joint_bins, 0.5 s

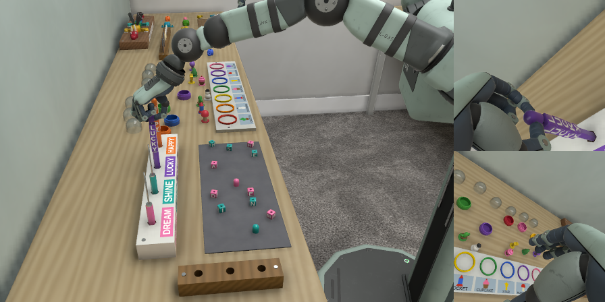R joints 156 30 36 97 58 -17 -18, 546 -266 331, 0 0 -100, 97 -26 0, 81, tips 13 -10 103, 18 89 104, 3 90 105, -11 90 102. L joints 119 -10 -6 55 14 -33 28, 711 207 170, 0 0 -100, -87 -50 0, 4, tips 15 -26 90, 16 -49 92, 5 -38 54, -9 -35 48. Torso joints 701. Base. Camera 361 940 600, 19 -82 -54, -98 -22 -1

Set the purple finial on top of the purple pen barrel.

128 128 128 128 128 128 128 255 128 128 128 128 128 128 128 128 128 128 128 128 127 128 128 128 128 129 128 28 127 134 129 127 123 129 128 128 128 128 128 128 128 128 128 128
